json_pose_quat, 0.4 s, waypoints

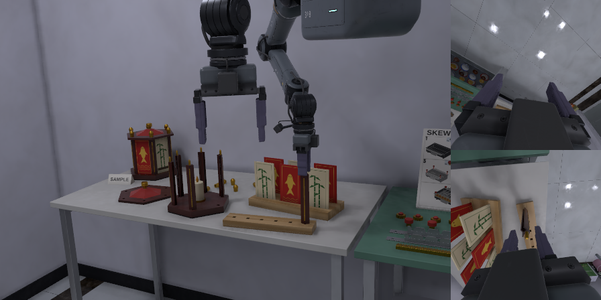R 38 -221 208, 0 0 -100, 62 78 0, 38. L 440 330 462, 0 0 -100, 94 -34 0, 94. Base. Camera 681 1125 628, -27 -94 -23, -96 29 -5
{"right": {"position": [0.038, -0.221, 0.208], "rotation": [0.001, 0.328, 0.945, 0.000], "gripper": 0.038}, "left": {"position": [0.440, 0.330, 0.462], "rotation": [0.000, -0.819, -0.573, 0.000], "gripper": 0.094}, "base": [0.000, 0.000, 0.000]}

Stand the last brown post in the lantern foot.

{"right": {"position": [0.038, -0.221, 0.179], "rotation": [0.000, 0.328, 0.945, 0.001]}}
